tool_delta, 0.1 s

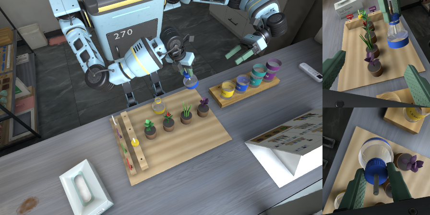R 71 621 633, 31 94 13, 84 -21 -51, 32. L 269 569 653, -81 46 -36, -13 45 88, 90. Base. Camera 841, -6 81 58, 100 7 0

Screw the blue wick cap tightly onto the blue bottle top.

R478496483483516455496 L500500500 B500500500
